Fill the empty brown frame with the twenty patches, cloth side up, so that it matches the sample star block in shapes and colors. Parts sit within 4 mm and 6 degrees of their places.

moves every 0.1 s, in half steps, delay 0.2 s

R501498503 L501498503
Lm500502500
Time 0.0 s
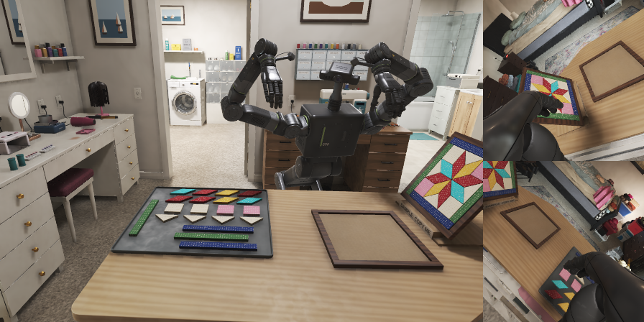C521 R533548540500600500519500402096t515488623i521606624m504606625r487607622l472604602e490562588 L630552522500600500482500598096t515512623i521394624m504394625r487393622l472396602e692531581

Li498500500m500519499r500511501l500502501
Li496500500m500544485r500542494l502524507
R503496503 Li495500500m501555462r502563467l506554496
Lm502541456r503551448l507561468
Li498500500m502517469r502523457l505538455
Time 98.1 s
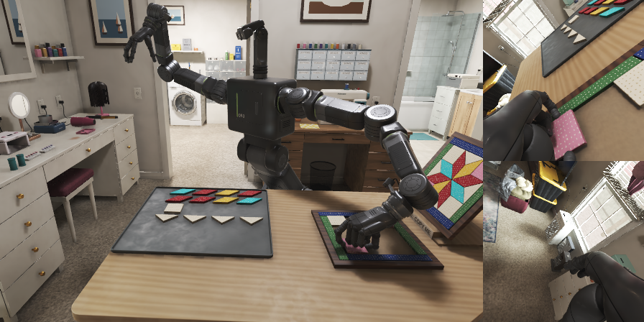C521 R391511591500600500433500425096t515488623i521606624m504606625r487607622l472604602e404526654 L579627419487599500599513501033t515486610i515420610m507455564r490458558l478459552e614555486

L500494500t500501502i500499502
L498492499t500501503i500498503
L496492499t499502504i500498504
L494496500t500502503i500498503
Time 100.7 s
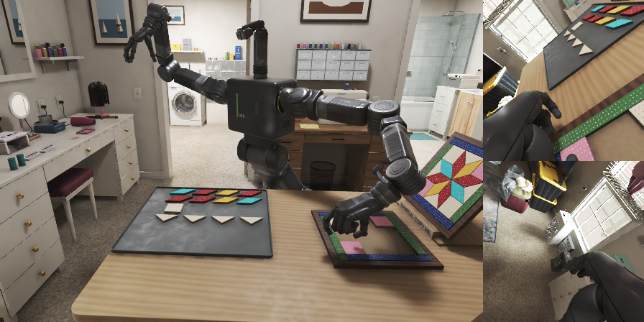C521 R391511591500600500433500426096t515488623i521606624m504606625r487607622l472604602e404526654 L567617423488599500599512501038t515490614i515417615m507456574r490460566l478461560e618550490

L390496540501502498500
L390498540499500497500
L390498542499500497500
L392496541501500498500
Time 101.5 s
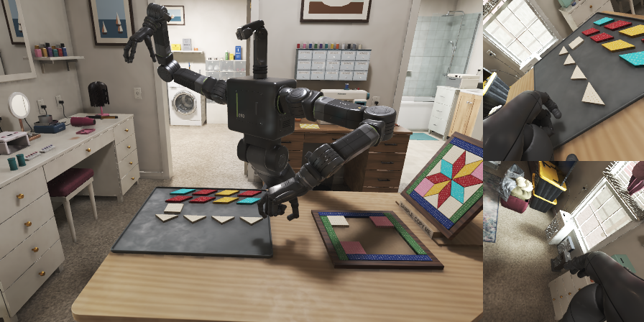C521 R391511591500600500433500426096t515488623i521606624m504606625r487607622l472604602e404526654 L522616440492600500600508499038t515490614i515417615m507456574r490460566l478461560e608557482

L392498541499502497500e438522465
L392500541501502498500e428524464
L392498541501500498500e421520466
L392498541501500498500
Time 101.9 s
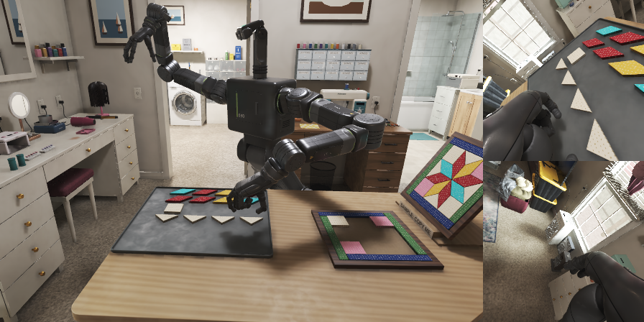C521 R391512591500600500433500426096t515488623i521606624m504606625r487607622l472604602e404526654 L500616448495600500600505498038t515490614i515417615m507456574r490460566l478461560e595562475

L394498541499500497500
L392498541499502497500
L394498541499502497500
L394502541e397508487
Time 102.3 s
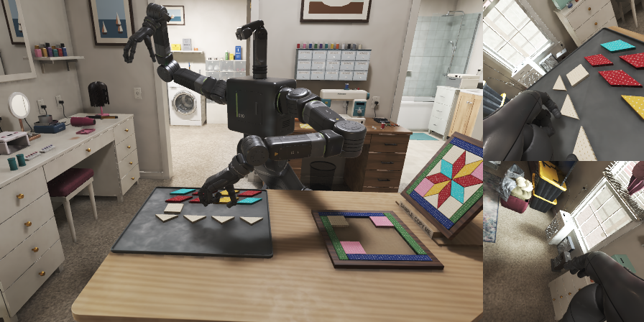C521 R391512591500600500433500426096t515488623i521606624m504606625r487607622l472604602e404526654 L478616457497600500600503498038t515490614i515417615m507456574r490460566l478461560e576566469

L397508540499500497500
L404512536499500497500
L420520533
L444526524500500500500
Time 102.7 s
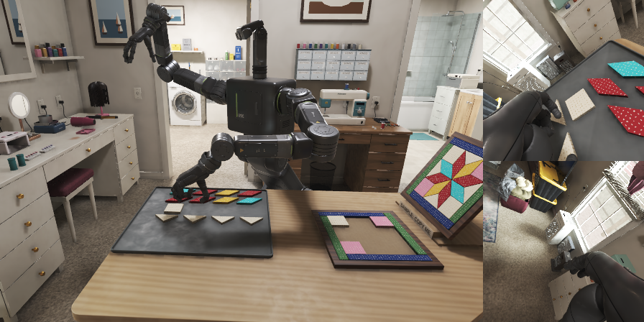C521 R391512591500600500433500426096t515488623i521606624m504606625r487607622l472604602e404526654 L455617465499600500600501497038t515490614i515417615m507456574r490460566l478461560e555568468

L466528514
L485518506
hold
hold
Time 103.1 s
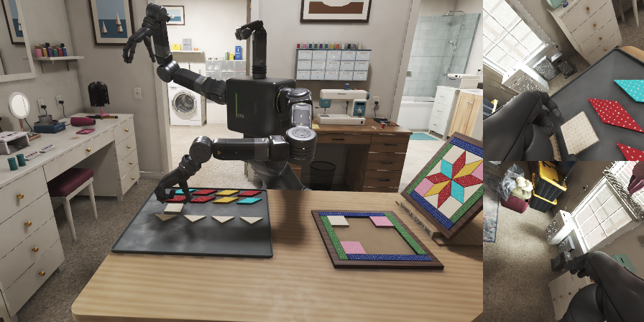C521 R391512591500600500433500426096t515488623i521606624m504606625r487607622l472604602e404526654 L444623469500600500600500497038t515490614i515417615m507456574r490460566l478461560e546571469

hold
hold
hold
L504498499
L507498498
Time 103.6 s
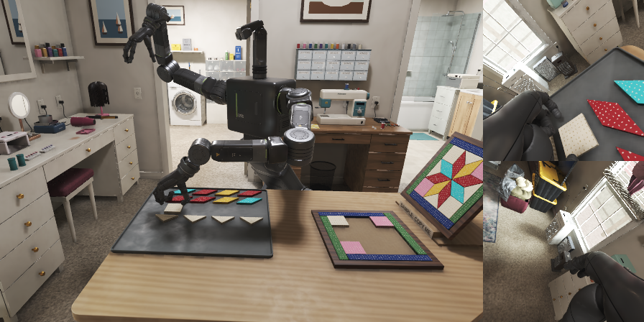C521 R391512591500600500433500425096t515488623i521606624m504606625r487607622l472604602e404526654 L444623469500600500600500497038t515490614i515417615m507456574r490460566l478461560e546571469

hold
hold
hold
L504506508
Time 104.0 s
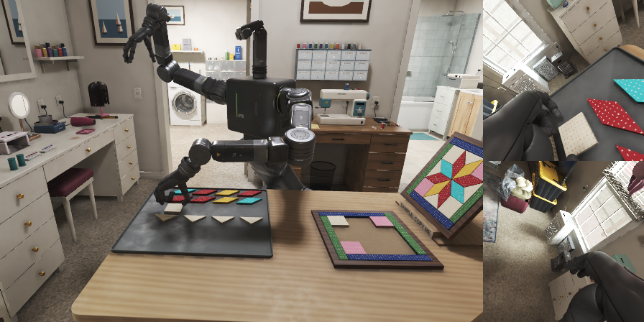C521 R391512591500600500433500426096t515488623i521606624m504606625r487607622l472604602e404526654 L445623469500600500600500497038t515490614i515417615m507456574r490460566l478461560e547571469

L503516516
L504522514
L503520505500502500500
L502520501
L502516501
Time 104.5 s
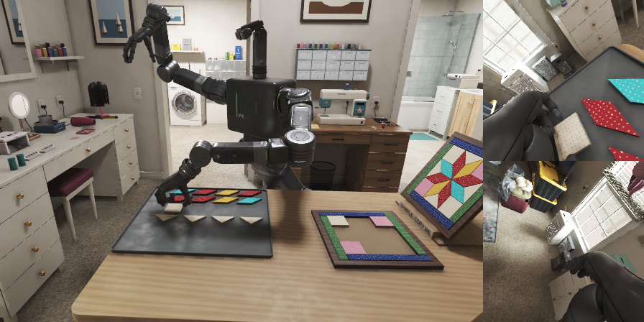C521 R391512591500600500433500426096t515488623i521606624m504606625r487607622l472604602e404526654 L445626471500600500600500497038t515490614i515417615m507456574r490460566l478461560e547573470

hold
L503506499
Lt500497496i500503496
Lt501495493i501505493
